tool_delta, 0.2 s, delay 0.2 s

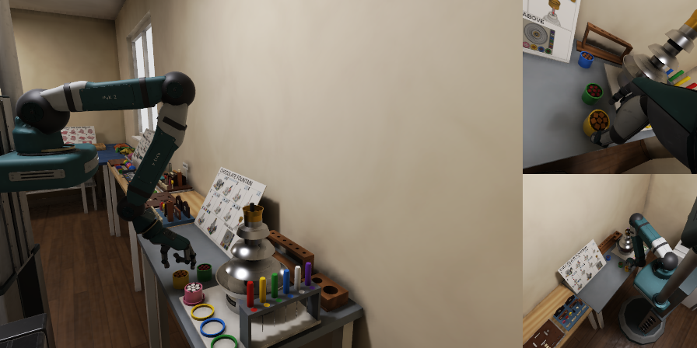R -254 492 893, 1 98 17, 100 0 -9, 45, tips 16 6 124, 15 87 126, 6 44 74. Base. Camera 564, 0 22 98, 100 0 0

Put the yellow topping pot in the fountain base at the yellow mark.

R495501535500500500490t499507500i500493500m500500500 B500500500
